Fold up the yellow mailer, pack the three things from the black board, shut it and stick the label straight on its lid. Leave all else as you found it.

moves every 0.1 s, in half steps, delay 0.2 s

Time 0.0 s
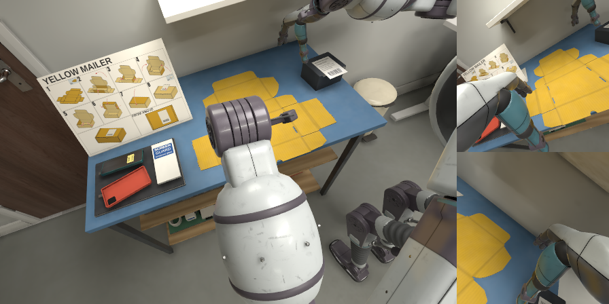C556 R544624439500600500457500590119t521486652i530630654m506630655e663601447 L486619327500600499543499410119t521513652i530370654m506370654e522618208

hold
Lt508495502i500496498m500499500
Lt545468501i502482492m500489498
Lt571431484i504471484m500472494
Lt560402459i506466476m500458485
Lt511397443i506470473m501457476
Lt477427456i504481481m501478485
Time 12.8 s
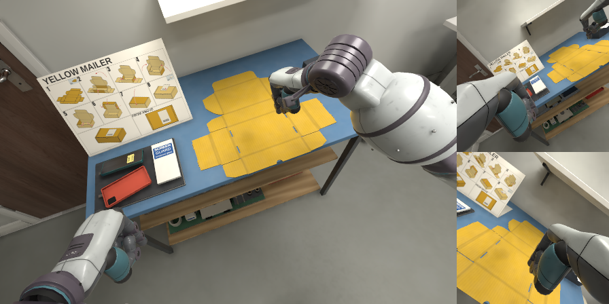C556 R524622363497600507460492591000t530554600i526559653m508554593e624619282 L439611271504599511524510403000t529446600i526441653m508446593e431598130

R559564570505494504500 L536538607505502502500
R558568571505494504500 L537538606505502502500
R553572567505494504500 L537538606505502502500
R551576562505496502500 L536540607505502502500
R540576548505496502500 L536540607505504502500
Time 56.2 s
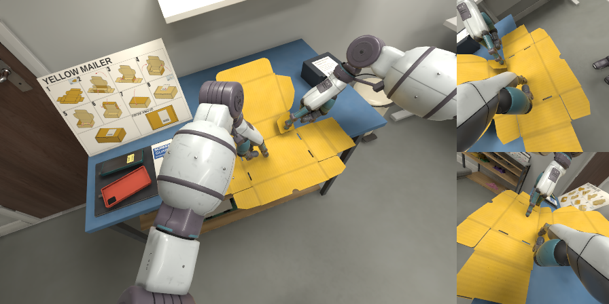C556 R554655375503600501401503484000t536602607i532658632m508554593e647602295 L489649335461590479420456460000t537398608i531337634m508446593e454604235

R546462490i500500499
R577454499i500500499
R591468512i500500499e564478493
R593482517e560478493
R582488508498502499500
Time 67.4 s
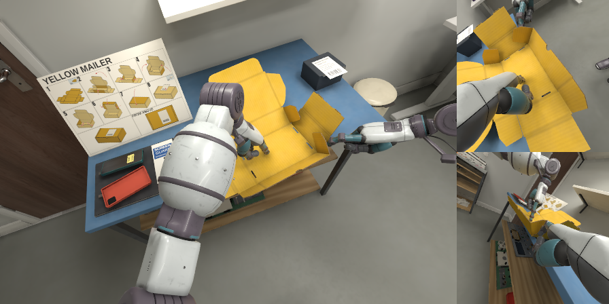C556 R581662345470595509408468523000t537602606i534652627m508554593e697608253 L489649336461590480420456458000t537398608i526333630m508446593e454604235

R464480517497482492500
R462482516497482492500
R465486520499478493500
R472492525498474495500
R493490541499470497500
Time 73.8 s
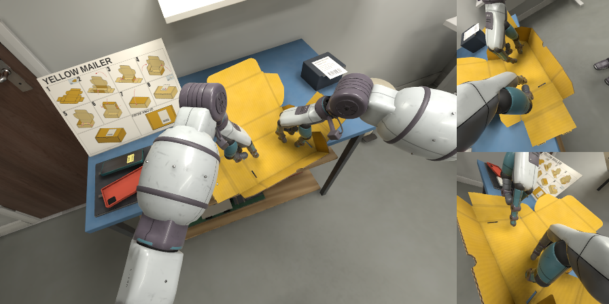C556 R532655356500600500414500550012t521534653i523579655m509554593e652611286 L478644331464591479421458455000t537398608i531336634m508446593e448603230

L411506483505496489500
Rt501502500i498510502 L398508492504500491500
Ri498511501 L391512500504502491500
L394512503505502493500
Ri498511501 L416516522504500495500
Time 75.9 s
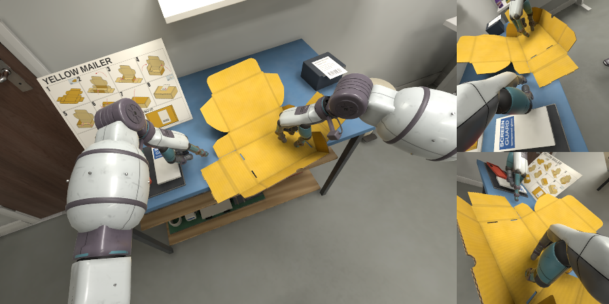C556 R532655356500600500414500550010t522536652i523578654m509554590e652611286 L437650336476596485419472449000t537398608i531336633m508446593e439596225

R508536492496500494500t499497501i500500501m500500496 L500504504
R510538493t499495502i499502501m500500496 L505516519504498495500
Rt499494502i499502501 L511528533507496488500
Rt500494501i500503501m500500499 L522526534
Rm500500502 L531510524
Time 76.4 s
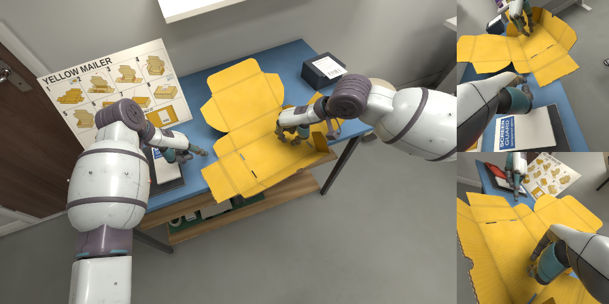C556 R531655356499600501414499551001t522544651i524576653m509554584e651611286 L437651337477596485418473449000t537398608i531335633m508446593e440596226

Rt499493501i499503501m500500504 L540488509502500501500
Rt499493502i499504502m500500504 L544472493
Rm500500504 L548468486
Rm500500503 L554472487
Ri499504501 L563480486
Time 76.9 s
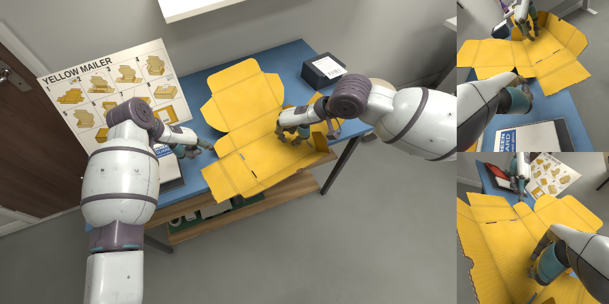C556 R531655356499600500414499551002t522542651i524576653m509554586e651611286 L445651341481597488418478447000t537398608i529338635m508446593e442598227

R506540496m500500502 L562478488i500496497
L564486500i500496497
L562498514
Rt500494501m500500501 L559512530i500497497
L551520538i500496496
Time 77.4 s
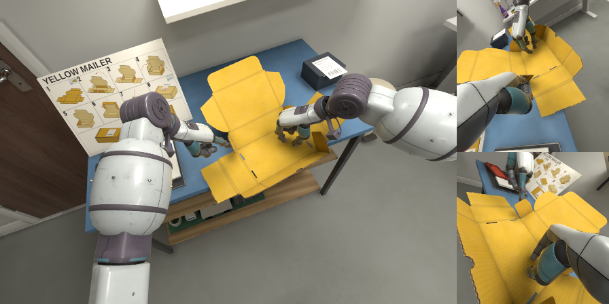C556 R531655356500600500414500551003t522541652i524577653m509554590e651611286 L460644337481597488418478447000t537398608i529334632m508446593e442601224

L539528537
L525530533
L513526525i499496496
L504518515
L492492494i499496496
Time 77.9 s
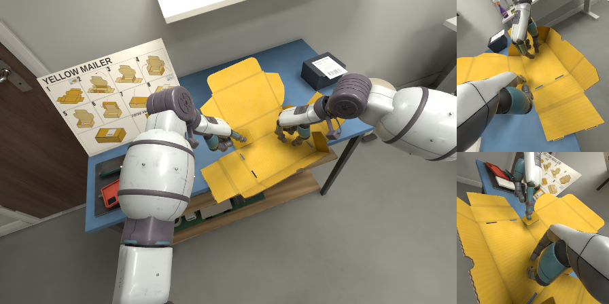C556 R531655356499600500414499551004t522541652i524577653m509554591e651611286 L471648344481597488418478447000t537398608i529333631m508446593e450603231

L475470472
Rt500496501m500500499 L449460458i500497497
L428470451i500498498
L417482450
Ri500503501m500500499 L424490449
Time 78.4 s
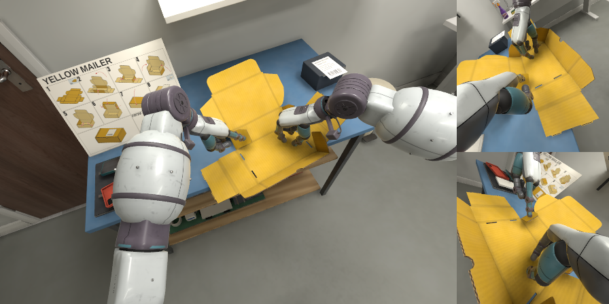C556 R531655356499600500414499551004t522541651i524577653m509554591e651611286 L468644340481598488418478447000t537398608i528329626m508446593e446602227

L452498440500494496500e458498431
Rm500500499 L481506428502488495500e464512412
Rt500498501i500500501m500500498 L497516418502486495500
Rt500500501i500499500m500500496 L501516418502486495500
Rt500501500i500498500m500500496 L510518417502486495500
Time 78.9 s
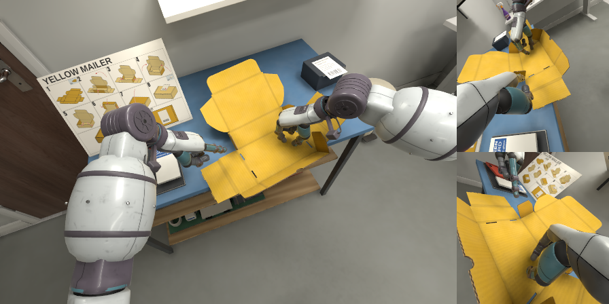C556 R531655356500600500414500551004t522541651i524577653m509554589e651611286 L453641325484598489420480444000t537398608i528327625m508446593e435602211

Rt500499500i500499500m500500496 L523522414502484495500
Rt500498501i500500501 L528524412502484495500
Rt500497501i500501501 L525522417502486495500
Rt500498501i500500501 L516516448
Rt500497501i500501501m500500501
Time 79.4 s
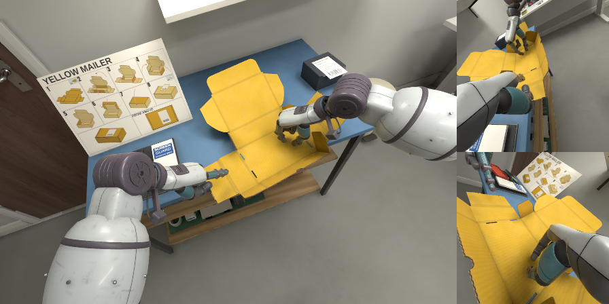C556 R531655356500600500414500551004t522541652i524577653m509554584e651611286 L457645303489599491428485433000t537398608i528327625m508446593e430606184

Rt500496501i500502501m500500502 L500504504
Rm500500503
Rt500495501i500503501m500500503
Rm500500503
Ri499504501m500500503
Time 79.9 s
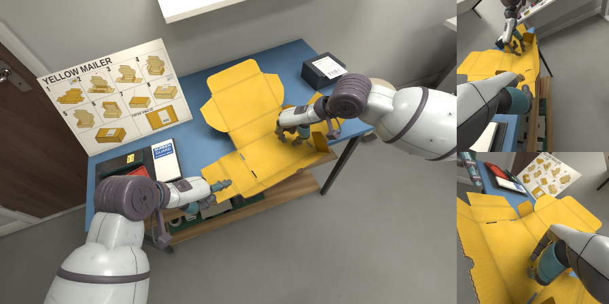C556 R531655356500600500414500551004t522541652i524576653m509554585e651611286 L459647296490599491429487430000t537398608i529327625m508446593e430606176

L499502502
Ri499503501
Rt500498501i500500501
Rt500500501i500499501m500500497
Rm500500496
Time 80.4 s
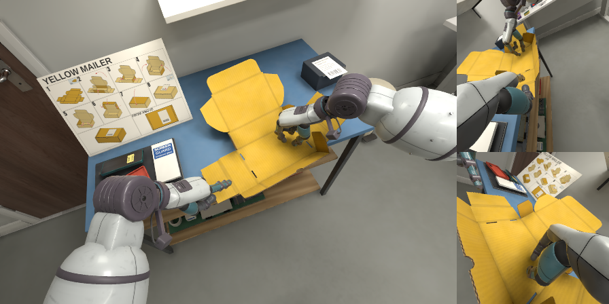C556 R531655356500600500414500551004t522541651i524577653m509554589e651611286 L459647296490599491429487430000t537398608i529327625m508446593e430606176

Rt500499500m500500496
Rt500497501i500502501m500501497 L509510489497498501500
Rt500496501m500501500 L525522458497498503500
Ri500503501m500500502 L540532434496500505500
Rt499495501i499504501m500499503 L543534427496502505500
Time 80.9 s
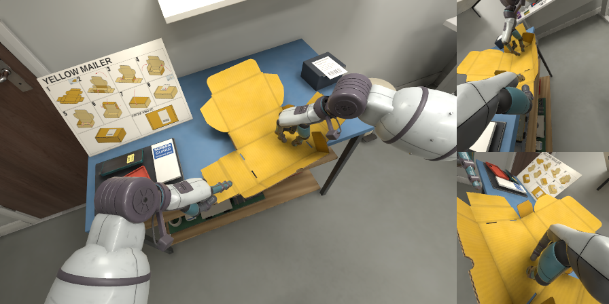C556 R531655356500600500414500551004t522541652i524576653m509555584e651611286 L460648294490599490430486430000t537398608i528327625m508446593e430606175

Rm499500503 L545526452
R506538496m499500503 L550518496496500500500
L544504535
R506540496m500500502 L527492553498500499500
R506540496 L507482558
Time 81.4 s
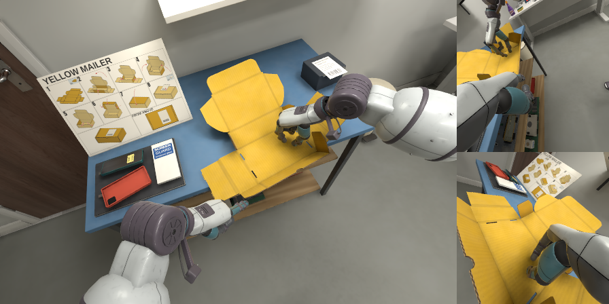C556 R531655356500600500414500551004t522541652i524577653m508554589e651611286 L472653283487598488430482431000t537398608i528327625m508446593e430607165

L497480557i499499498
Rm500500501 L495482561i499498497
L504484565i499496496
Rm500500501 L520490563
L539496556
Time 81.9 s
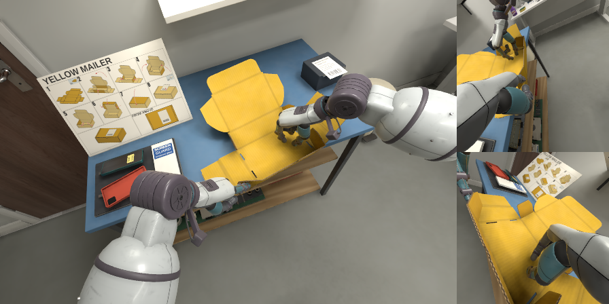C556 R531655356500600500414500551004t522541652i524577653m508554590e651611286 L473648296487598487430482431000t537398608i528330628m508446593e433610180

L551504544
L557514529i499497496e534526532
L554522515
L546528505i500497497
L535524500i500498497
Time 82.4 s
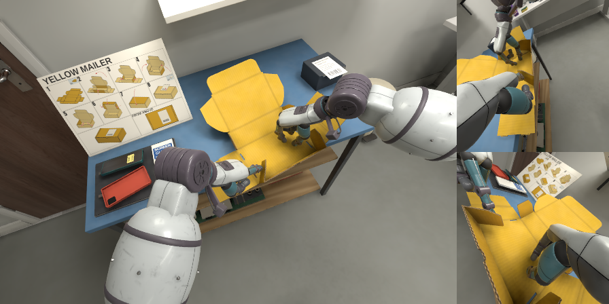C556 R531655356500600500414500551004t522541652i524577653m508554591e651611286 L484648307488598487430482431000t537398608i527325622m508446593e440614193

L523522497i500498497
L502504501i500498497
L472482509i500498497
L440466507i500498497
L417470490i500498497
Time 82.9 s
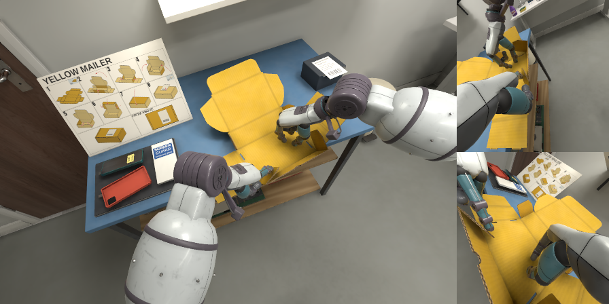C556 R531655356500600500414500551004t522541652i524577653m508554591e651611286 L490651306487598488430482430000t537398608i526322617m508446593e443617193

L422482474497492497500
L447490470494480493500
L473494471491472490500
L483494473490468489500
L485498485489470486500
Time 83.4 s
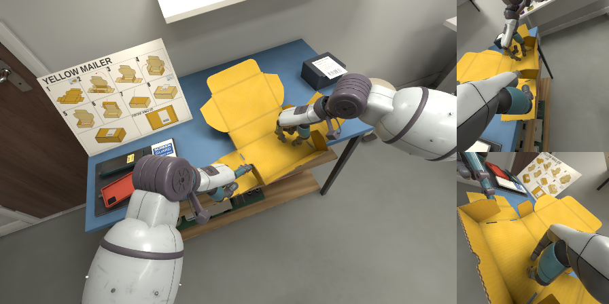C556 R531655356500600500414500551004t522541652i524577653m508554591e651611286 L475645301492599485436483425000t537398608i526319614m508446593e436612187

L486504502490472483500
L487508520492474479500
L489510526491474476500
L491508526491474476500
L491506526492474479500
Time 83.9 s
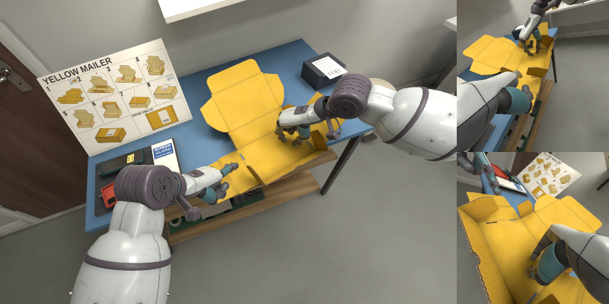C556 R531655356500600500414500551004t522541652i524577653m508554591e651611286 L472645300511597477454485413000t537398608i526319614m508446593e436613182

L492506527492474479500
L492504527492474479500
L492504529493474477500
L492504529493474477500
L495506535497476477500
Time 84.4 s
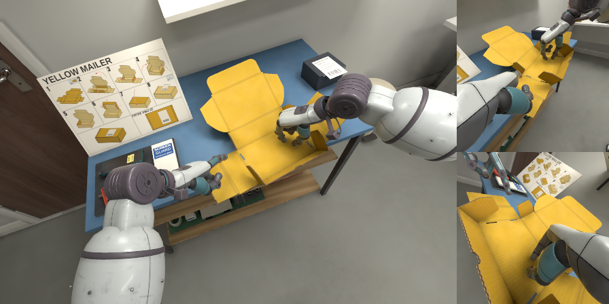C556 R531655356500600500414500551004t522541652i524577653m508554591e651611286 L471645305535590475472485405000t537398608i526319614m508446593e440616185

L499508543502476477500
L502512551506476476500
L501512553509476475500
L502512551510476476500e546534509
L502514551510476476500e549534508
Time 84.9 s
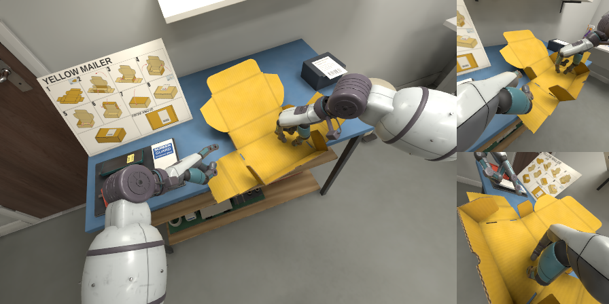C556 R531655356500600500414500551004t522541652i524577653m508554591e651611286 L472645315557580485489489401000t537398608i526319614m508446593e446621188

L503514552510476476500
L503514554510476476500
L503514552509476475500
L503514552509474475500
L503512543508480482500
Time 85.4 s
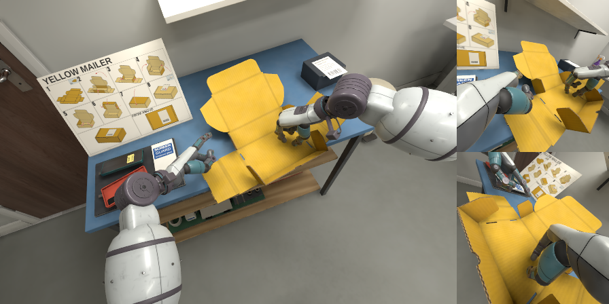C556 R531655356500600500414500551004t522541652i524577653m508554591e651611286 L473647329575566504508498400000t537398608i526319614m508446593e457628191

L500510524504488491500
hold
hold
L501504503500500500500
Lt501500499
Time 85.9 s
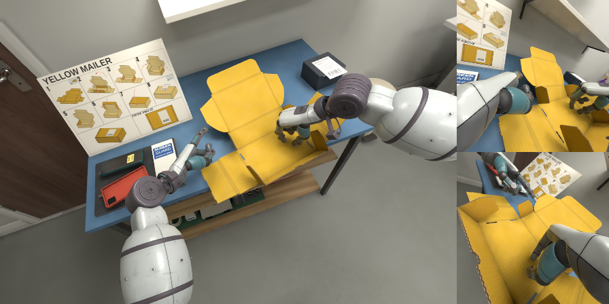C556 R531655356500600500414500551004t522541652i524577653m508554591e651611286 L474648335580557515519500402000t537398608i526319614m508446593e465632194

Lt499507511i500503503m500498506
L498504504t494542541i502509509m499485526
Lt489600545i503515513m498444545
Lt492627512i503516512m498413533
Lt493593489i502511507m499421510
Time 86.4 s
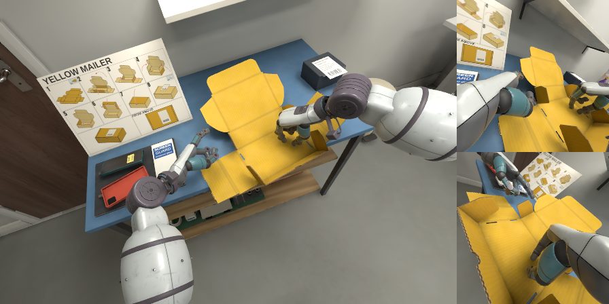C556 R531655356500600500414500551004t522541652i524577653m508554591e651611286 L474648335580557516519500402021t534423638i527326621m507437613e465632193

Lt499550479
Lt500521486m500480493
Lt494510491m500489495
Lt495503495
Lt497500496
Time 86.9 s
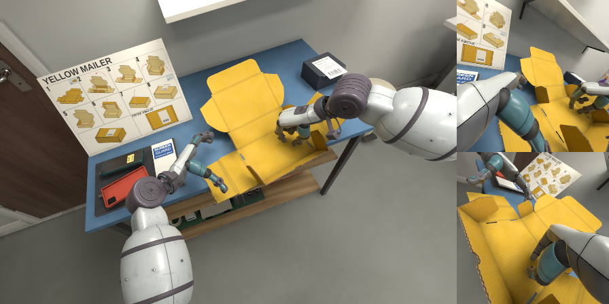C556 R531655356500600500414500551004t522541652i524577653m508554591e651611286 L474648335580557516519500402119t527543635i530340630m506344634e465632193

L499506506t499493504i500502502m500502502
L499514517t499490509i500506506m500506506
L497526527t499488510i500508508m500509508
L496532533t500496504i500510509m500510509
L500532535t500498501i500506505m500505505
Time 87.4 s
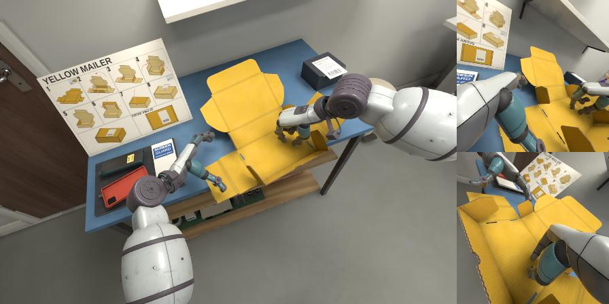C556 R531655356500600500414500551004t522541652i524577653m508554591e651611286 L474649337581557516519500402119t522537638i530344634m506344636e465632194

L518522534i500505504m500504503
L538514532
L550508531t500499501m500502501
L551504529t500498501
L547504516
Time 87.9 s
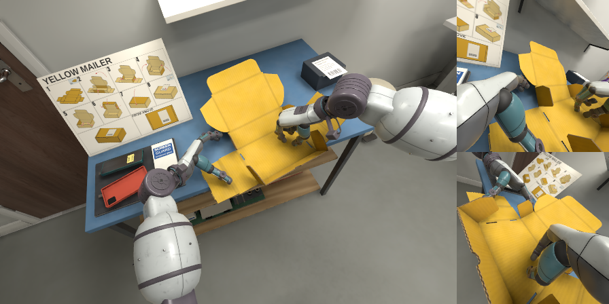C556 R531655356500600500414500551004t522541652i524577653m508554591e651611286 L478654344581557515519500402119t521533640i530353642m506352643e468632201

L541502501t500501499i502502501m500501501
L533500480t500495502i501505502m500503501
L528498466502502501500t500499500i502500500m500499500
L524502465505500502500m500499499
L519504471512496503500i502497499
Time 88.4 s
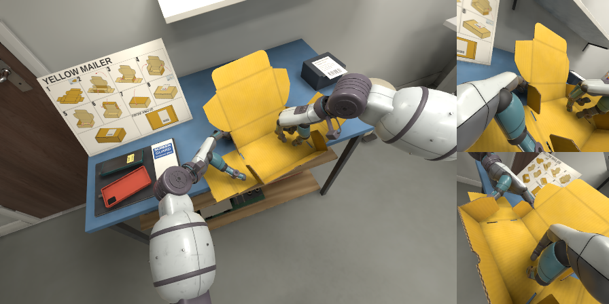C556 R531655356500600500414500551004t522541652i524577653m508554591e651611286 L488653344580557516520500402119t522529642i529357644m506355644e473634200

L518508473514494502500
L518508475516494503500
L514510482515492505500
L510510491514488504500i500503502
L508510497514486504500t500502500
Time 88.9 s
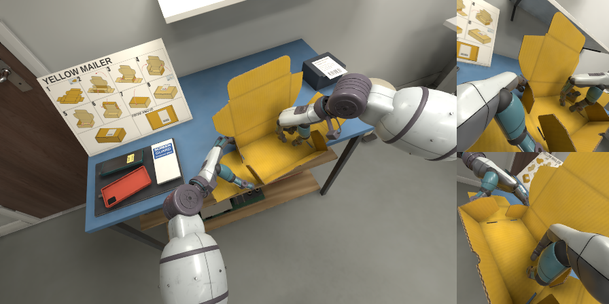C556 R531655356500600500414500551004t522541652i524577653m508554591e651611286 L493653337578557526524511404119t522529642i530351642m506353643e477639188

L509510500514484504500i501504502
L514508502508482501500
L516504507502480501500i501504502
L514496508493482497500
L509490508485488494500i501504502e515504505
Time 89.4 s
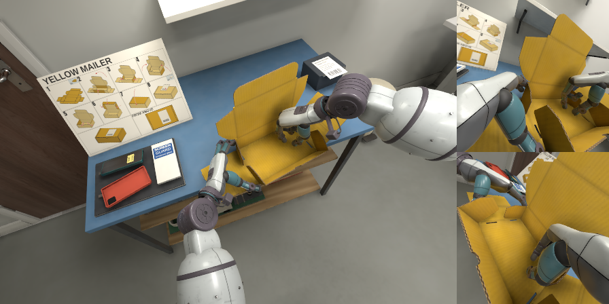C556 R531655356500600500414500551004t522541652i524577653m508554591e651611286 L495654336572556542537520409119t522531642i530353642m506353643e487644180

L507488510485494494500e496498509
L503488508487498494500t505499500
L506488507487498494500t506499500
L506490507487500494500t506499500
Lt506500500i502502501
